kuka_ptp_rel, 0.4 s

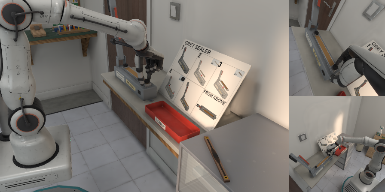R joints -10 0 111 20 49 -68, 567 196 109, 1 2 -100, 69 72 2, 27, tips 22 34 176, 22 104 178, 9 62 105, -14 57 94, -30 55 85. Torso joints 349. Base. Camera 254 -848 592, 25 85 -47, 96 -28 0

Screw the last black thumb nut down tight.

PTP_REL {A1 -2.25, A2 1.99, A3 -2.33, A4 -1.13, A5 -0.98, A6 3.23}
GRIP(24.1)
SET_index({index_x -0.1, index_y -4.0, index_z 0.6})
SET_base({forward 0.1, left -0.1, turn_left -0.05})
